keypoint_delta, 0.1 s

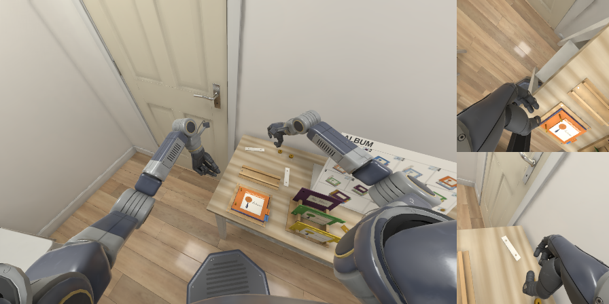R 218 545 514, 0 100 0, -29 0 96, 19, tips 17 23 107, 17 71 108, 6 43 74, -10 40 66, -21 38 59. L -54 575 359, 73 49 -48, 45 -87 -20, 12, tips 15 -33 124, 23 -60 125, 6 -60 126, -10 -40 66, -22 -39 60. Base. Camera 675, 0 77 63, 100 0 0

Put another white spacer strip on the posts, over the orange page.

R476529522496500504509500498t500500500i499500500m500500499r500500499l501500499 L500500500498504501502496499i500500500m500501500r500500500l500500500 B500500500
